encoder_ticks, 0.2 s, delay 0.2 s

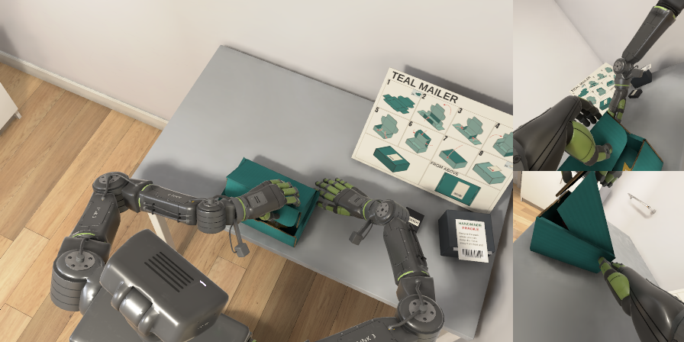R joints 81 45 -102 72 128 -43 -62, 563 -195 810, 3 9 -100, 38 92 10, 29, tips 55 104 74, 26 142 99, 4 153 102, -18 145 97, -40 123 85. L joints 55 26 -69 126 12 -65 55, 449 -67 952, 41 -33 -85, -68 51 -53, 47, tips 16 -16 124, 21 -77 125, 4 -77 125, -12 -78 122, -28 -80 109. Torso joints 374. Base. Camera -72 -222 2136, 44 20 -88, 44 -90 1
2970,2556,893,2871,3506,1562,1346,29,55,104,74,26,142,99,4,153,102,-18,145,97,-40,123,85,2676,2343,1259,3478,2182,1304,2674,47,16,-16,124,21,-77,125,4,-77,125,-12,-78,122,-28,-80,109,374,0,0,2048

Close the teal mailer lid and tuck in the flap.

2971,2556,893,2873,3506,1562,1346,31,55,104,74,28,146,91,4,154,101,-17,145,97,-40,123,86,2576,2366,1242,3469,2036,1396,2699,44,14,-18,124,21,-76,125,4,-77,125,-12,-78,122,-28,-80,109,374,0,0,2048
